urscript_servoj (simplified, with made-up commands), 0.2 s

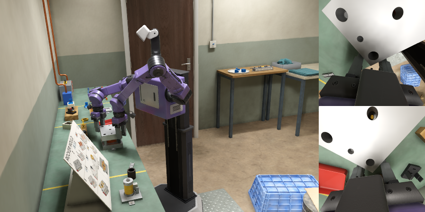R joints 67 46 113 119 -56 -128 3, 440 -142 76, 0 -1 -100, 93 37 0, 42. L joints 139 11 43 118 -35 -56 17, 402 50 77, -1 2 -100, -92 -38 0, 41. Torso joints 732. Base. Camera 1205 1410 755, -60 -74 -31, -77 64 -4
right: servoj([1.1715, 0.7985, 1.9640, 2.0732, -0.9842, -2.2402, 0.0477])
right: rq_move(142)
left: servoj([2.4290, 0.1877, 0.7535, 2.0523, -0.6053, -0.9739, 0.2890])
left: rq_move(144)
set_torso([0.732])
set_base([0.000, 0.000, 0.0000])

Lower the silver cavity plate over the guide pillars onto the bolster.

right: servoj([1.1840, 0.7854, 1.9595, 2.0755, -0.9683, -2.2343, 0.0700])
right: rq_move(152)
left: servoj([2.4304, 0.1870, 0.7734, 2.0508, -0.6123, -0.9703, 0.2942])
left: rq_move(153)
